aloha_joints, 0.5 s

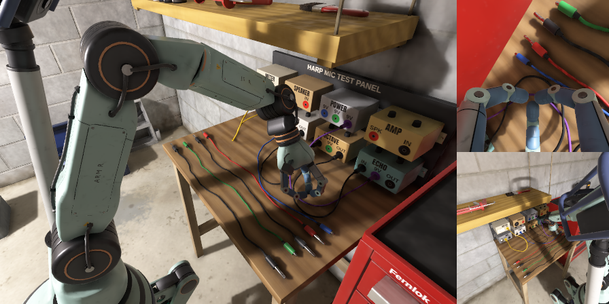R joints 3 7 102 -37 56 -80, 485 -147 53, 7 -51 -86, -13 85 -52, 9, tips 0 -15 133, 10 6 133, -9 5 133. Torso joints 8. Base. Camera 96 -428 535, 40 70 -60, 84 -53 -6
[0.044, 0.126, 1.788, -0.643, 0.981, -1.402, 0.06, 0.000, -0.015, 0.133, 0.010, 0.006, 0.133, -0.009, 0.005, 0.133, 0.008, 0.000, 0.000, 0.000]

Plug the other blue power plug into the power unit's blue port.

[0.073, 0.160, 1.736, -0.593, 1.042, -1.346, 0.01, 0.000, -0.010, 0.133, 0.009, 0.005, 0.133, -0.008, 0.006, 0.133, 0.008, 0.000, 0.000, 0.000]
